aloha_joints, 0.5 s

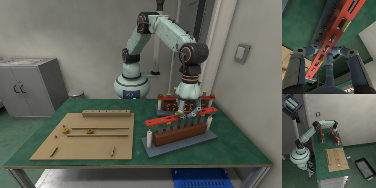R joints -24 44 64 -3 63 8, 592 261 155, 7 2 -100, 96 28 7, 24, tips 0 -29 147, 11 10 144, -11 10 144. Torso joints 313. Base. Camera 1039 66 493, -88 1 -47, 1 100 0
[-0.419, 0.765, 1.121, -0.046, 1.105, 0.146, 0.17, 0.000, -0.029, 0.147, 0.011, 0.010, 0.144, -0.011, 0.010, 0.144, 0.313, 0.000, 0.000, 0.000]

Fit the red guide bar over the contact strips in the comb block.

[-0.418, 0.778, 1.131, -0.046, 1.081, 0.146, 0.06, 0.000, -0.015, 0.142, 0.011, 0.001, 0.142, -0.011, 0.000, 0.141, 0.313, 0.000, 0.000, 0.000]
